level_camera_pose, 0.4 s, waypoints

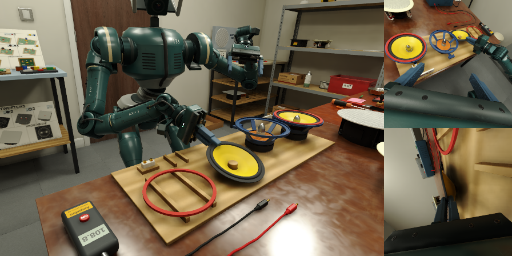R 76 273 565, 71 34 -62, -26 94 22, 5. L 213 114 895, -6 66 -75, -100 -7 2, 110. Base. Camera 332, 2 37 93, 100 -4 0
R519568391571534438474594522005 L553529474494566425400493502110 B500500500

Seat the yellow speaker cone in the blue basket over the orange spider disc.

R518560392575521437484598513000
